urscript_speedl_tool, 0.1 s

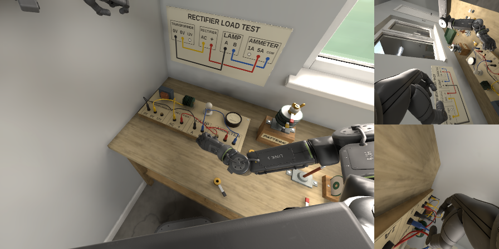R 85 577 355, -1 37 93, -100 -6 1, 14, tips 14 21 91, 14 58 91, 6 37 62, -8 34 55, -18 33 50. L -177 152 456, 13 79 60, -99 10 7, 13, tips 14 -21 90, 14 -58 91, 5 -36 62, -8 -34 56, -18 -33 50. Base. Camera 673, 0 81 59, 100 0 0

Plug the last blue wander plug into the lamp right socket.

speedl(in_tool([-0.020, -0.090, -0.224, -0.32, 0.41, -0.17]), a=5) # right
rq_move(210) # right
set_thumb([0.000, 0.000, 0.000]) # right
set_index([0.000, 0.000, 0.000]) # right
set_middle([0.000, 0.000, 0.000]) # right
set_ring([0.000, 0.000, 0.000]) # right
set_little([0.000, 0.000, 0.000]) # right
speedl(in_tool([0.000, -0.004, -0.001, 0.00, 0.00, 0.00]), a=5) # left
rq_move(212) # left
set_thumb([0.000, 0.000, 0.000]) # left
set_index([0.000, 0.000, 0.000]) # left
set_middle([0.000, 0.000, 0.000]) # left
set_ring([0.000, 0.000, 0.000]) # left
set_little([0.000, 0.000, 0.000]) # left
set_base([0.000, 0.000, 0.00])
